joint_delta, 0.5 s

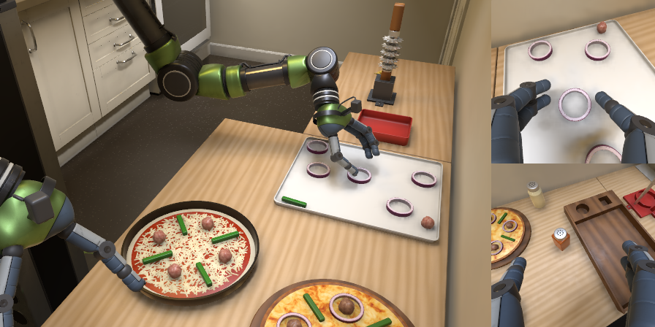R joints 43 9 137 50 -110 87, 472 -453 1027, 58 -35 -74, -42 -90 10, 126, tips 0 -75 146, 12 74 147, -12 74 147. L joints 11 23 80 51 -91 43, 723 212 852, 69 -20 -70, -39 -91 -12, 61, tips 0 39 146, 12 -38 147, -12 -38 147. Torso joints 561. Base. Camera 741 -688 1439, -26 78 -57, 95 32 0

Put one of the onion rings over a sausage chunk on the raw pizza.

L499496468499523473501t500500500i500500500m500500500 B500500500
